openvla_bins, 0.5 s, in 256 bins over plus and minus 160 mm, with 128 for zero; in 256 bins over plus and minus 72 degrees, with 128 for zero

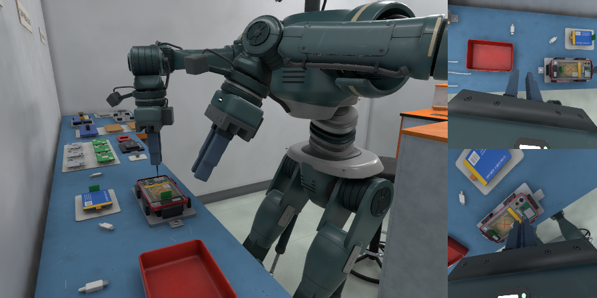R -152 21 663, 3 96 29, -3 -29 96, 9. L -34 31 451, -47 88 13, -25 -27 93, 16. Base. Camera 290, -2 -96 -28

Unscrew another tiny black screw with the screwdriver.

125 129 127 130 230 159 0 128 128 128 128 128 128 36 128 128 128
